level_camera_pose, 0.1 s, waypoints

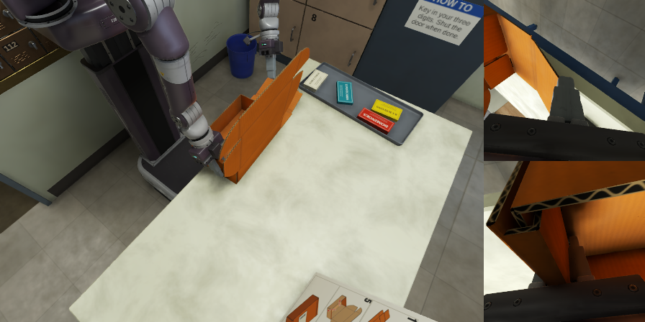R -72 696 378, 33 91 -25, 58 1 81, 17. L 105 681 781, 8 76 -65, 49 53 69, 0. Base. Camera 1519, -1 86 51, 100 1 0
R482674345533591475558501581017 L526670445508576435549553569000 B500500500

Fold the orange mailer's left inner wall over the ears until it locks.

R482676344535590474558500581010 L525663441508575435549554569000
